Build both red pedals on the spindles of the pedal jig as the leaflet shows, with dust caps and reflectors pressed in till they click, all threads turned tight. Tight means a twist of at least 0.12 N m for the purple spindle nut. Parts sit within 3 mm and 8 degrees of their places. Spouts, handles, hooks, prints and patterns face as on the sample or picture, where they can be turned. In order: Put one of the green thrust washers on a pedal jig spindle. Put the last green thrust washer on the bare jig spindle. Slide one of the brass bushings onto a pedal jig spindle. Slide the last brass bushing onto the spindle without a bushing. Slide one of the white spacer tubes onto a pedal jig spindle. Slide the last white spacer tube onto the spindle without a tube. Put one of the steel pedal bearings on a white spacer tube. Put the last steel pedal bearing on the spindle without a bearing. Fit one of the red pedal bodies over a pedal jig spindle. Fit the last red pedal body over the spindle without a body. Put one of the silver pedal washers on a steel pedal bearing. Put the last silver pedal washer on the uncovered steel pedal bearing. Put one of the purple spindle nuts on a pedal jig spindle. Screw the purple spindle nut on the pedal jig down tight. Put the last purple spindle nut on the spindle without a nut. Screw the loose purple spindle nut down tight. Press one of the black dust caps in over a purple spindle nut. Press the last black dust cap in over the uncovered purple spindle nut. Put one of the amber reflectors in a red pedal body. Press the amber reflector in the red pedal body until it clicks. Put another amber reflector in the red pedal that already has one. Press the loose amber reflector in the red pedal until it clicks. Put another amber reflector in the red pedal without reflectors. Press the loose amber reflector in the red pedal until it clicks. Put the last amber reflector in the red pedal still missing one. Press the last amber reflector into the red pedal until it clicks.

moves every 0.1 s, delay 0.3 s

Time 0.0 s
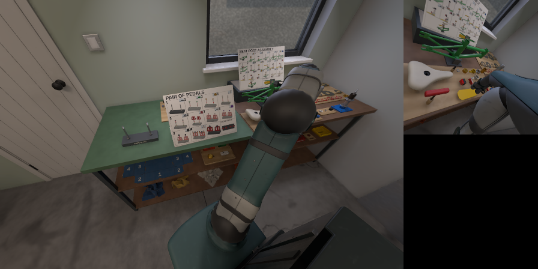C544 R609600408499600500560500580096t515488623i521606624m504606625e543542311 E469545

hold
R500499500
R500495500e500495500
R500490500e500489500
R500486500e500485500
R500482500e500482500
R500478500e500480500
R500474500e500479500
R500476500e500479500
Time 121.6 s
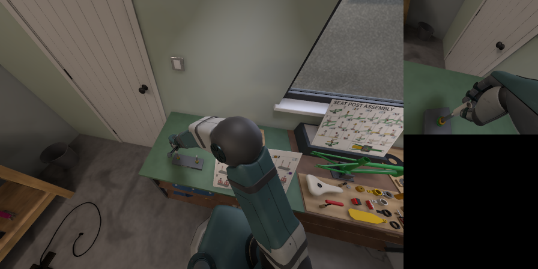C552 R459672360497600502441497581007t515536624i524558626m506557625e516555290 E525552

hold
R501501500
R501501501
R500501501
hold
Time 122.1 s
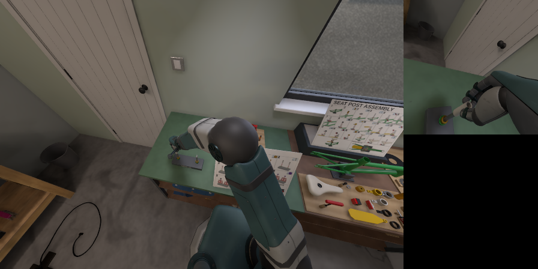C552 R459675360497600502441497581007t515536624i524558626m506557625e515556291 E525552

R500501499
hold
hold
hold
R500508500
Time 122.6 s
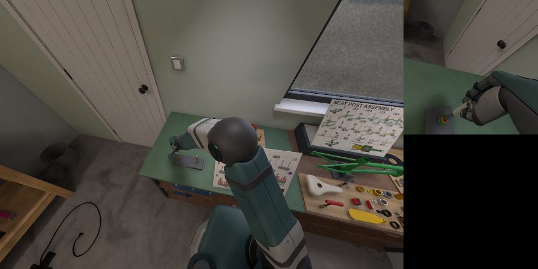C552 R459675360497600502441497581007t515536624i524558626m506557625e515557292 E525552

R500516500
R500520500
R500520500
R500518500
R501516500
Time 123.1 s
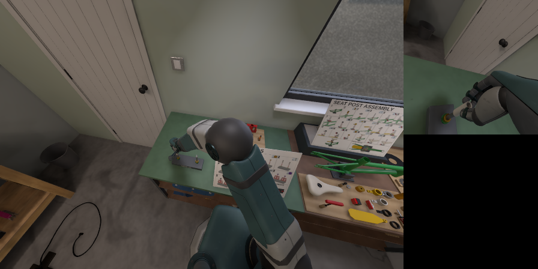C552 R459680360498600502441497581007t515536624i524558626m506557625e513559293 E525552

R500512500
R500508500
hold
hold
R500500500
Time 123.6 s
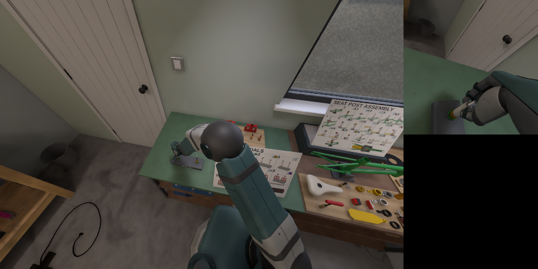C552 R459689360498600502441497581007t515536624i524558626m506557625e511564297 E525552

hold
Rt502510497i499493497m500496498
Rt501503499i500498499m500499499
Rt500499500i500501500m500501500
Rt500497500i500503500m500503500
Rt500495500i500505500m500505500
Rt500491500i500509500m500510500
Rt500493500i500507500m500508500
Rt500496500i500503500m500505500
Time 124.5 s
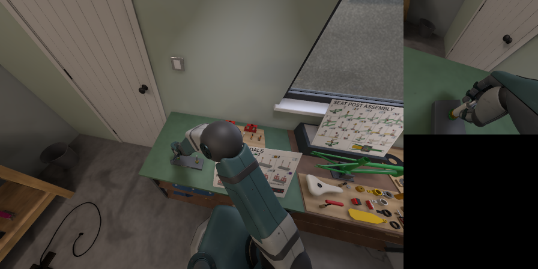C552 R459689360497600502441497581012t515533625i524560625m506559625e510565297 E525552

Rm500501500
Rt500501500
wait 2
R501491500t500498500i500503500m500502500
R501481500
R500475499i500502500
R502476500
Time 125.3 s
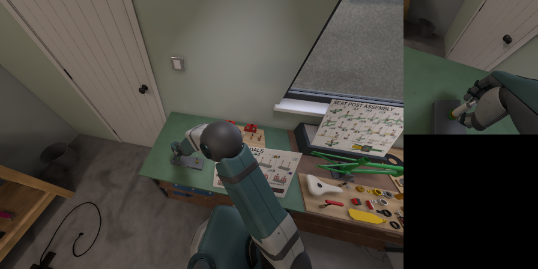C552 R459689360497600502441497581025t515527625i524567625m506567625e510565298 E525552

R508479504500502500500
R517483509499504500500
R529491516499506499500
R539498522498508498500
R545501524498509499500
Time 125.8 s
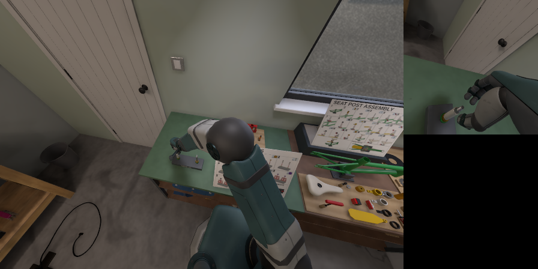C552 R461678361497600502442497582030t515525625i524569625m506569625e515558293 E525552

R547501524499510499500
R547501524499510499500
R547502524499510499500
R548503524499510499500
R549503523499509499500
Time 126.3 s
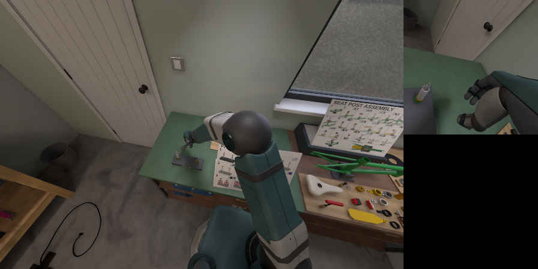C552 R481676371499600499456500590030t515525625i524569625m506569625e524556297 E525552

R549504522499509499500
R549505522499509499500
R549506521500510500500
R549507519500510500500
R550508518500509500500
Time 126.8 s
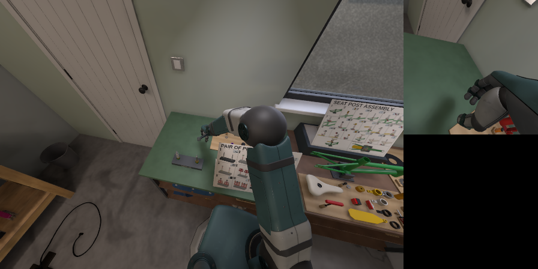C552 R506677384500600497473503596030t515525625i524569625m506569625e534558303 E525552

R550508518501509499500
R550509516501509500500
R550509516501509500500
R550509516501508499500
R550510516501508499500
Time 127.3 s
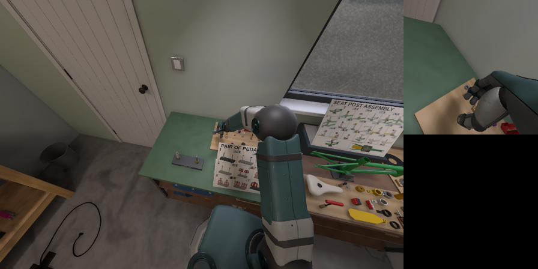C552 R532682395500600496491504600030t515525625i524569625m506569625e545563309 E525552

R550509515502508500500
R550509515502508500500
R548509515501508500500
R545508514501507500500
R536507511501505499500
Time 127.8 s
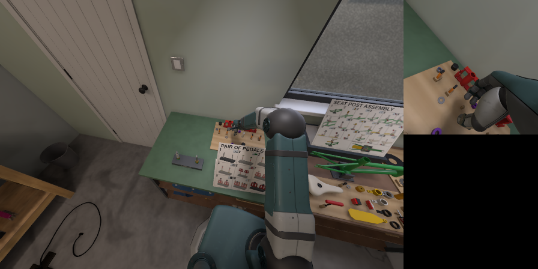C552 R559687404500600498507502600030t515525625i524569625m506569625e556571315 E525552

R525504507501503499500
R513502503
hold
hold
R501500500
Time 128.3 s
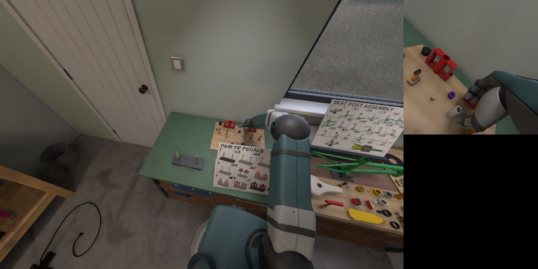C552 R579691411500600499519501598030t515525625i524569625m506569625e566579318 E525552

hold
hold
hold
R496508500
R492515501500499500500
R493516502
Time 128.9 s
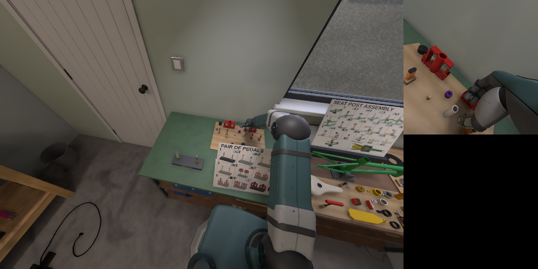C552 R581691412500600500519500598030t515525625i524569625m506569625e566580318 E525552

R497513501
R499512500
R499511500
R499507500
hold
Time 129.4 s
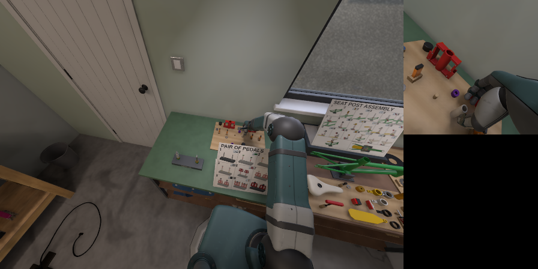C552 R578697412500600500518500598030t515525625i524569625m506569625e566584320 E525552

hold
Rt500507500i500495500m500496500
R500500500500500500500
Ri500495500m500496500
Rt500506500i500495500m500495500
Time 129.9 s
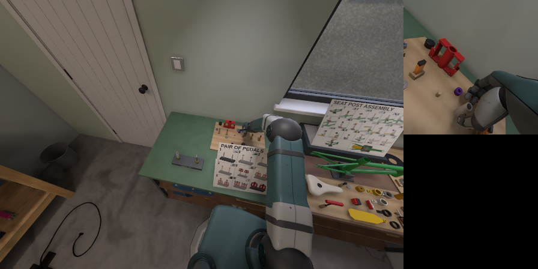C552 R578700412500600500518500598030t515525625i524569625m506569625e565586321 E525552

Rt500505500i500495500
Rt500505500i500495500m500495500
Rt500505500i500494500m500495500
Rt500501500i500494500m500495500
Rt500505498i499498499m500499499
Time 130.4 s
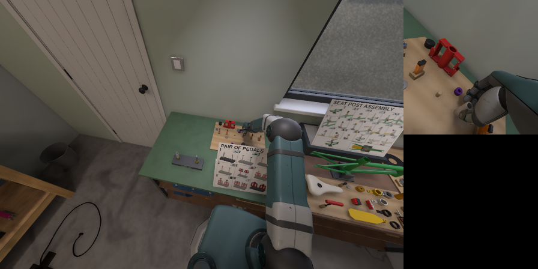C552 R578700412500600500518500598014t515534625i524562626m506563625e565586321 E525552

Rt501510496i499498498m500498498
Rt502516495i498497498m500497498
Rt502514495i499494498m500495498
hold
Rt501511496m499494497
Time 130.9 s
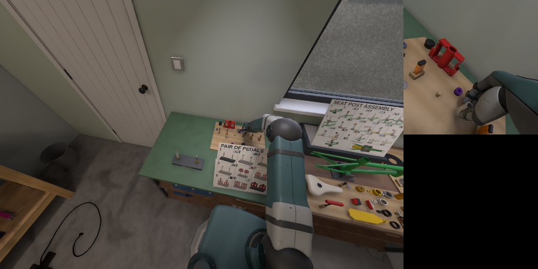C552 R578700412500600500518500598009t515535625i524559625m506560625e565586321 E525552

hold
hold
R500490500
R500481500
R498477498
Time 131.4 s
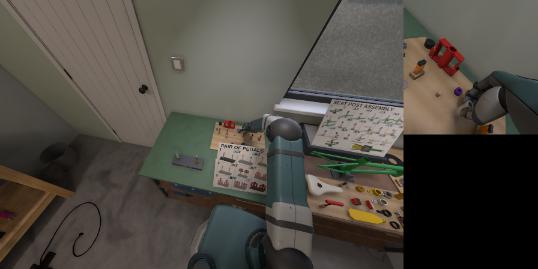C552 R578700412500600500518500598007t515538624i525559625m506560625e565586321 E525552

R494478496500499500500
R482479491499497500500
R471480486499495500500
R463480482499494500500
R458481479498494501500
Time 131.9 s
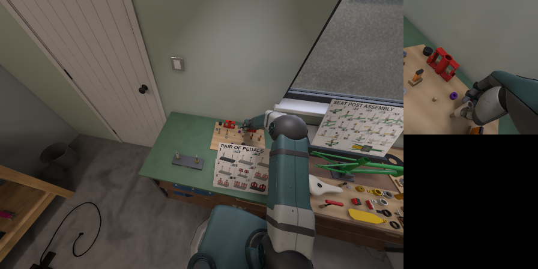C552 R577691411500600500517500599007t515538624i525559625m506560625e564579318 E525552

R456481478498493501500
R455480477498492500500
R455480477498492500500
R454481477498492500500
R454482477498492500500
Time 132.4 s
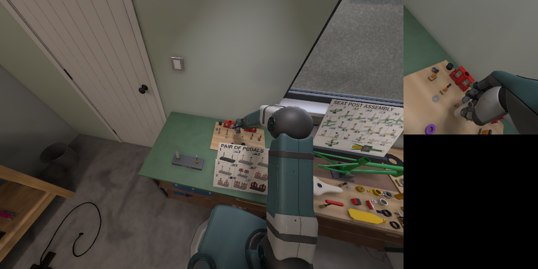C552 R557681401500600498506502600007t515538624i525559625m506560625e555565311 E525552

R454483476499491500500i498493497
R455485474499491500500
R455486472499491500500
R456489470500490500500
R456493468501490500500
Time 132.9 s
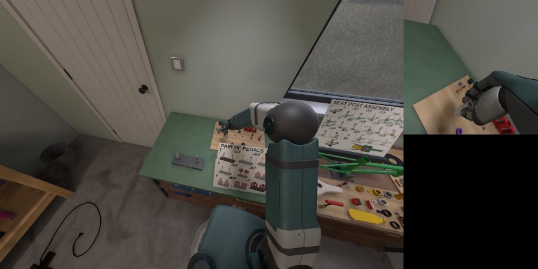C552 R533670388501600496490504599007t515537624i524559625m506560625e546553300 E525552

R457497466502490501500
R459500464502490501500
R461502464502490501500
R464504465502491502500
R472504471502493502500
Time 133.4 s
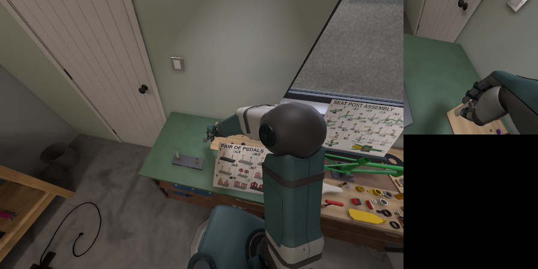C552 R510665371501600498471502596007t515537624i524558625m506560625e538546290 E525552

R480503480501495501500
R489502489t501509497i499495498m501496498
R496501496500499500500t501507498i499496499m501496499
hold
Rm500496499
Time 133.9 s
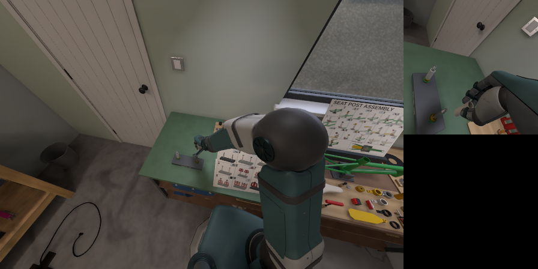C552 R494667355499600502457498590007t515537624i524558625m506560625e532543283 E525552

hold
hold
hold
R495504498502499501500
R491508496503497501500
R493510496
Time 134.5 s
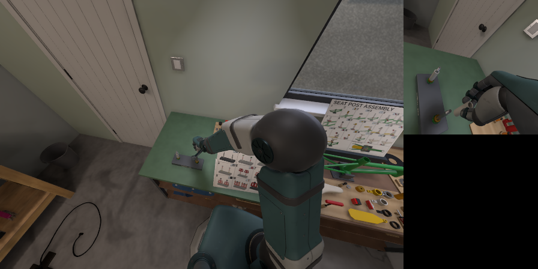C552 R493667354499600502456498590008t515536624i524558625m507560625e532543283 E525552

R498511498501499500500
R500511499
R500510500
R499506500
R500504499
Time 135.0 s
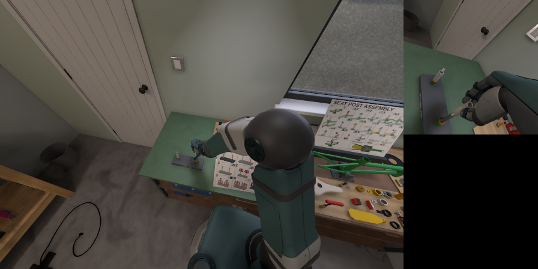C552 R491671353498600505453495588008t515536624i524558625m507560625e530545285 E525552

hold
R500501500
R500501501
R500501501
hold
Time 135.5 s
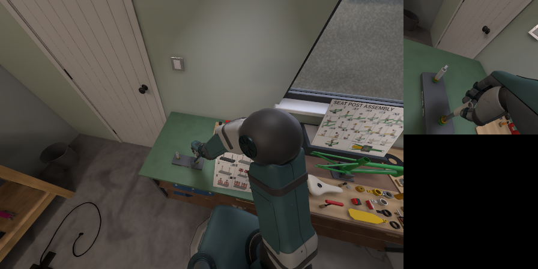C552 R491675352498600505453495588008t515536624i524558625m507560625e528547287 E525552

R500501500
hold
hold
hold
R501508499
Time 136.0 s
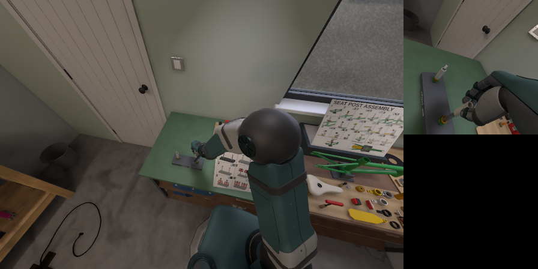C552 R491675353498600505453495588008t515536624i524558625m507560625e528547288 E525552

R501516499
R500520500
R500520500
R500518500
R500516500
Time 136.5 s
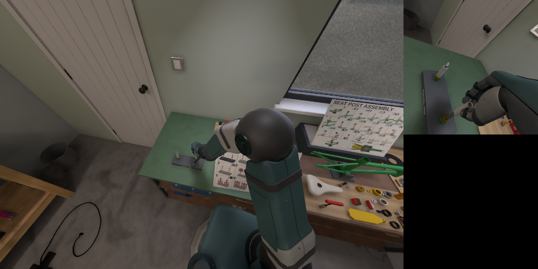C552 R491679352498600505453495588008t515536624i524558625m507560625e527550290 E525552

R500512500
R500507500
R500504500
R500501500
hold
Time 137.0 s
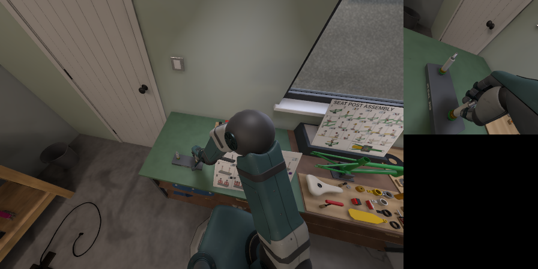C552 R491688352498600505453495588008t515536624i524558625m507560625e524556296 E525552

hold
Rt502506498i499497499
Rt501502500i500499500m500499500
Rt500499500i500501500m500501500
Rt500497500i500503500m500504500
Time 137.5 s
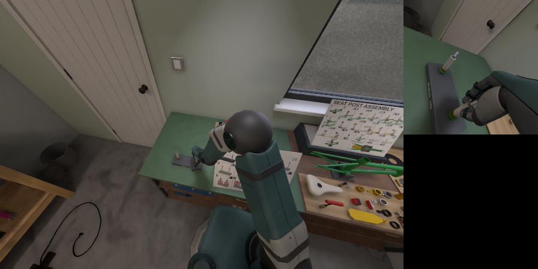C552 R491689353498600505453495588008t515536624i524558625m507560625e523556297 E525552

Rt500495500i500505500m500506500
Rt500491500i500508500m500508500
Rt500493500i500506500m500504500
Rt500496500m500501500
hold
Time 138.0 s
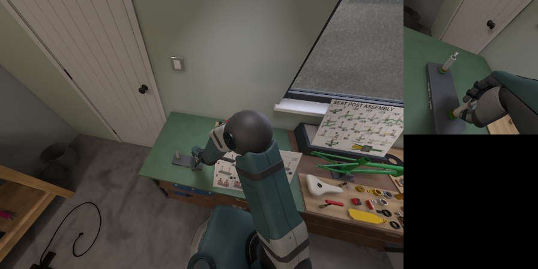C552 R491689353498600505453495588017t515532625i524562625m507565625e523556297 E525552

hold
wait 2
R500491500t500497500i500503500m500504500
R500481500
R501477499m500503500
R501476500
